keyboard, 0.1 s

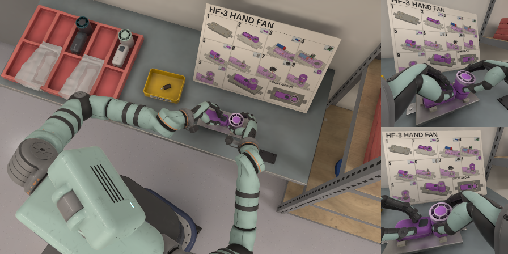R 131 1200 391, -50 68 53, 73 0 68, 41, tips 12 12 104, 18 65 105, 4 67 105. L 71 1197 399, 73 64 -25, -32 0 -95, 13, tips 12 -26 104, 18 -52 105, 3 -52 105. Base. Camera 1263, -2 95 30, 100 2 0

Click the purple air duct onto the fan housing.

R> f3 w1 x15 L> x1
